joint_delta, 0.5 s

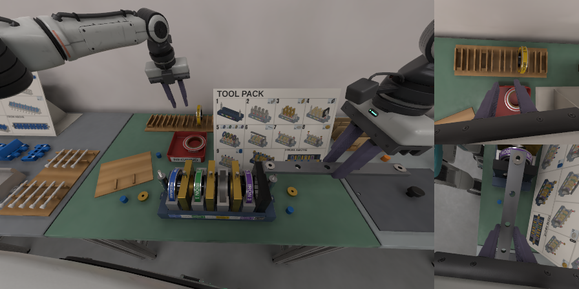R joints 102 54 -82 114 104 -103 -36, 399 -231 191, 0 0 -100, 99 14 0, 32. L joints 109 31 -108 64 100 -78 50, 646 251 174, 25 0 -97, 31 -95 8, 37. Torso joints 358. Base. Head 10 46. Camera 150 13 478, 69 12 -72, 17 -99 0

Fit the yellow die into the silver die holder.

R503499502499503497501468 L468450497411479503414500 B500500500 E500500
